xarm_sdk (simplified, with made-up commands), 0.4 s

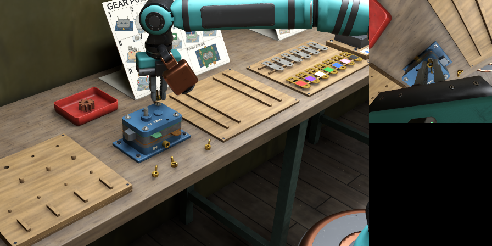R 688 -271 108, 0 0 -100, -100 -4 0, 15. Camera 937 950 795, -22 -82 -53, -97 24 3
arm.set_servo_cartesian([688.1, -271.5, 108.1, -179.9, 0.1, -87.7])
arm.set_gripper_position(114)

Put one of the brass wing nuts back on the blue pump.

arm.set_servo_cartesian([689.3, -271.5, 104.8, -180.0, -0.1, -87.6])
arm.set_gripper_position(4)
